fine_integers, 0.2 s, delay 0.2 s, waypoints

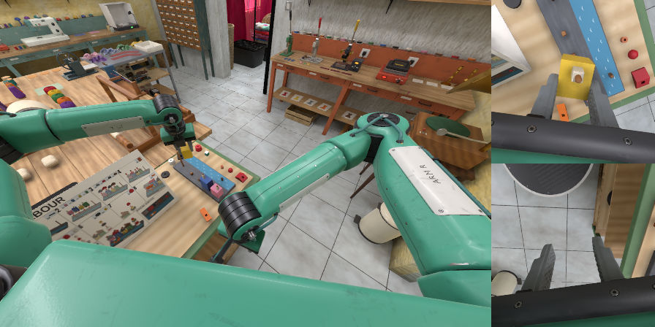R 263 40 227, 0 -1 -100, 29 96 -1, 46. L 575 322 276, 17 8 -98, 43 -90 0, 35. Base. Camera 133 13 753, 64 9 -76, 14 -99 0
26262,4032,22736,-4676,-31036,128,4562,57481,32245,27570,-30098,-6849,-2845,3511,0,0,0

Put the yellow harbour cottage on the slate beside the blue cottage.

26248,3973,22736,-4676,-31035,127,4489,58111,31066,19764,-28519,-11283,-2751,10,-24,32,6
